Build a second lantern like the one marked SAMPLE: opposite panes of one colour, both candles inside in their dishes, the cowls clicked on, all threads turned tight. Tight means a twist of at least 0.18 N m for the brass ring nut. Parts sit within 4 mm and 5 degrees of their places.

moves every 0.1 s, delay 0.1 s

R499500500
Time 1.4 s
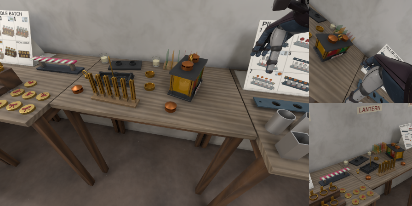C542 R568537333500600500521500598080t513490603i518589604m503590605r489590602l476588586e592503249 E512542

R499498500
R499494500e500495500
R499488499e500488499
R499482499e501482499
R498478499e501479500
R499473500e500477500
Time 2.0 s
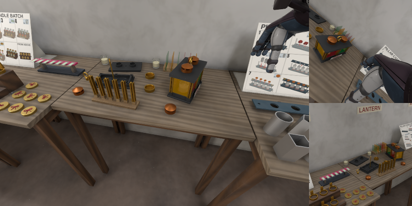C542 R568536333500600500521500598080t513490603i518589604m503590605r489590602l476588586e592503249 E512542

R499472500e499476500
R499474500e500477500
R498475499e500477500
R498477499e501478500
R499476500e500477500
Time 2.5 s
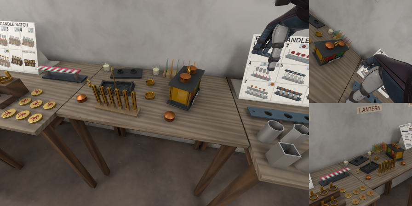C542 R568535333500600500521500598080t513490603i518589604m503590605r489590602l476588586e592503249 E512542

R499477500e500477500
R499477500e500477500
R498477499e501478500
R498476499e501478500
R499476500e500477500
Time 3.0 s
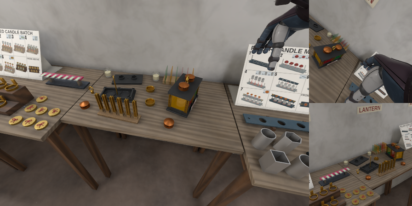C542 R568535333500600500521500598080t513490603i518589604m503590605r489590602l476588586e592503249 E512542

R499478500e500477499
R499479500e501478499
R498478499e501478500
R499476499e501477500
R499476500e501476500
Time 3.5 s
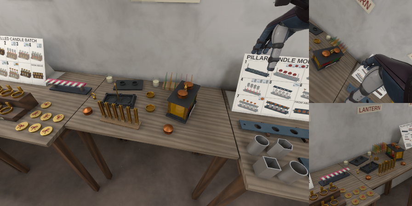C542 R568535333500600500521500598080t513490603i518589604m503590605r489590602l476588586e592503249 E512542

R499475500e500476500
R498477500e500477500
R498480499e501479499
R499486499e502483499
Re502490499
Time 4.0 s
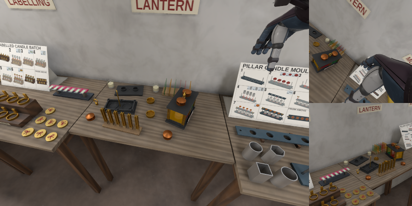C542 R568535333500600500521500598080t513490603i518589604m503590605r489590602l476588586e592503249 E512542

R499497500
hold
hold
hold
hold
B503505504
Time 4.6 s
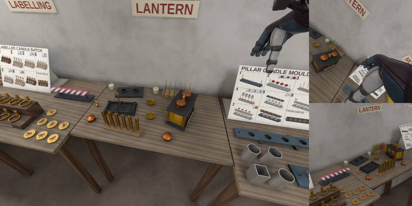C542 R568537333500600500521500598080t513490603i518589604m503590605r489590602l476588586e592503249 E512542

B509512512
B515521520
B521528527
B526536534
B530542540
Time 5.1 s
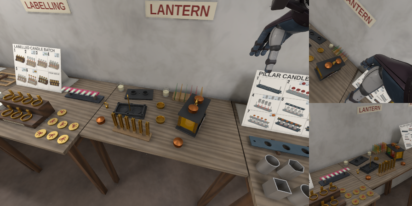C542 R567536333500600500521500598080t513490603i518589604m503590605r489590602l476588586e593503247 E512542

B534548545
R498500501 B536552549
B538556552
B539558554
B540558554
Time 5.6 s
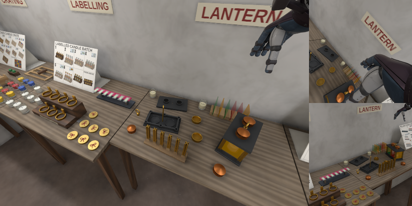C542 R568537333500600500521500598080t513490603i518589604m503590605r489590602l476588586e594503245 E512542

B539557554
B538555552
B536552549
B533548545
B529542539
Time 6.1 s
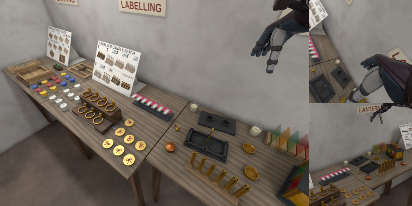C542 R568537333500600500521500598080t513490603i518589604m503590605r489590602l476588586e595503245 E512542

B526536534
B521528527
B515520519
B509513512
hold
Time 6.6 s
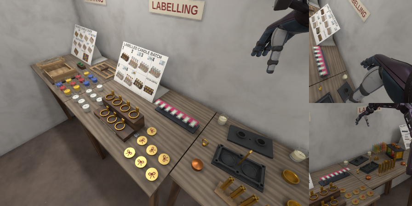C542 R568537332500600499522500598080t513490603i518589604m503590605r489590602l476588586e593503247 E512542

hold
hold
hold
hold
hold
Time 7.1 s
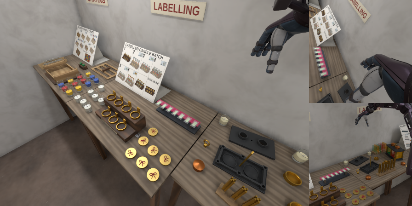C542 R568537333500600500521500598080t513490603i518589604m503590605r489590602l476588586e592503249 E512542

hold
hold
hold
hold
hold
E490501
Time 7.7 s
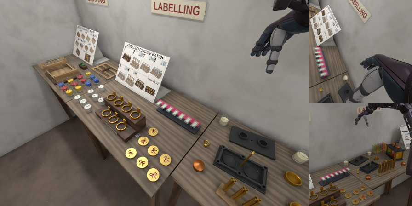C542 R568537333500600500521500598080t513490603i518589604m503590605r489590602l476588586e592503249 E512542

E467504
E435508
E402512
E374515
E357517
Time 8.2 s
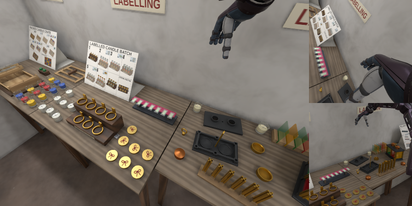C544 R537536348500600500494500600080t513490603i518589604m503590605r489590602l476588586e583502275 E496544

E350517
E356517
E374515
E403512
E439507
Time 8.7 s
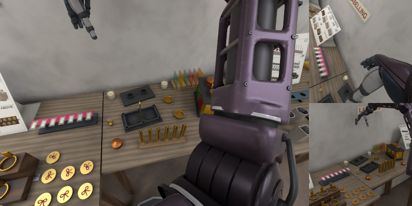C549 R446534344500600500428500569080t513490603i518589604m503590605r489590602l476588586e529501321 E453549

hold
hold
hold
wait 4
Rm500497500
Ri498500500m500480498r500487501l500496502
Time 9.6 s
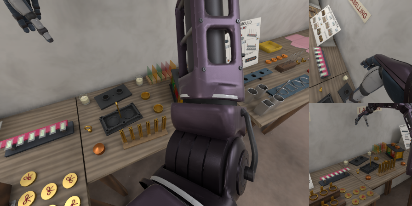C550 R429534335500600500418500557080t513490603i518589604m503590605r489590602l476588586e515500325 E444550

Ri496500500m501457483r500463494l502476506
Ri495500500m502453463r502447471l505451493
Rm501469463r502458456l506450469
Rr502482463l504470462
Rm500497492r501496482l501492471
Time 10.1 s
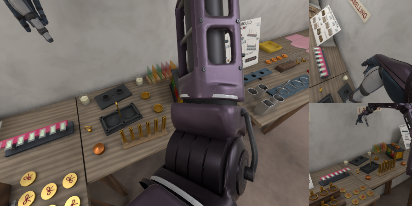C550 R429534335500600500418500557061t513490603i513588604m505539573r491537577l481540580e515500325 E444550

Rm500499495r500500496
R500500499t500503501i500497501r500500496l500501495
R505508503500499500500t500504501i500495501
R511519508500498500500t500504501i500495501r500500497
R518532515500497500500t500506501i500496500e520528521
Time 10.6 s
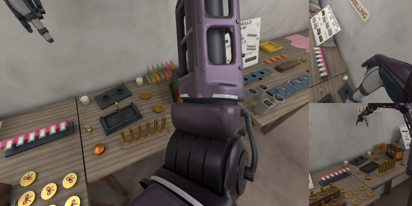C550 R429535335500600500418500557056t513492604i513584605m505537562r492534557l482533550e516501326 E444550

R522540520500496500500t500509502i500496501r500500499
R524544522500495500500t500502500i500505499e527542523
R525545522500495500500t500508501i500498500e528542519
R525545522500495500500t501524500i501479501m501500498r500500498l501500498e528542515
R526545522500495500500t500499499i500504499m501500500r500500501l501500500e527544512
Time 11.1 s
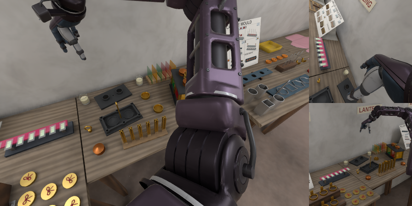C550 R440554345500600500414500551046t513499605i513580607m505537562r492534555l482533550e527518335 E444550

R526545522500496500500t500502500i500499500r500500501e528540507
R526545523500496500500t501513498i501487498m500500499r500500499l500500499e526539504
R526544523501495500500t500495499i500504499m499500501r500500501l500500501e525537501
R526544523501495500500t499489499i499512498r500500501e524532498
R527544523500496500500t499483499i499516498m500500501r500500501l500500501
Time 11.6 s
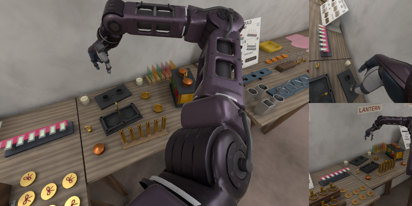C550 R453576356500600500410500544023t514515606i514564607m505537561r492534555l482533549e540537339 E444550

R526544523500496500500
R526545523500496500500
R525545523501495500500
R524545522501496500500
R524545522500496500500
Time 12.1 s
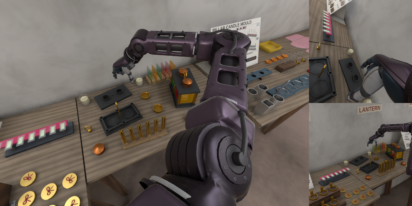C550 R466599368500600500407500536047t513498605i513580606m505537562r492534556l482533550e549548336 E444550

R525546522500496500500
R524545522501495500500
R524546521501495500500
R523546521501496500500
R520540519501496500500
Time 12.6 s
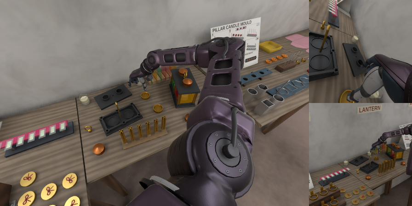C550 R478622379500600500404500529048t513498605i513580606m505537562r492534556l482533550e549552337 E444550

R516531515
R509518508501498500500
R504507502
hold
hold
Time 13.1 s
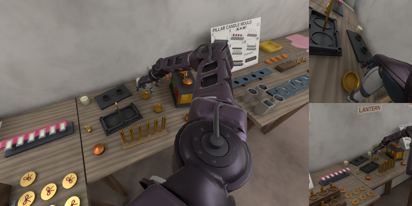C550 R485635386500600500403500525048t513498605i513580606m505537562r492534556l482533550e543556338 E444550

hold
hold
hold
R499498497
hold
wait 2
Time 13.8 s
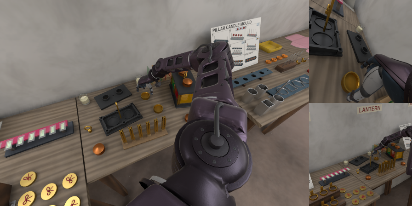C550 R485635385500600501403500525048t513498605i513580606m505537562r492534556l482533550e544556338 E444550

R500506498t500505500i500496500
R501513497
R501515497i500496500
R500512498t500504500i500496500e497509500
R499507499t500504500i500496500e498509500
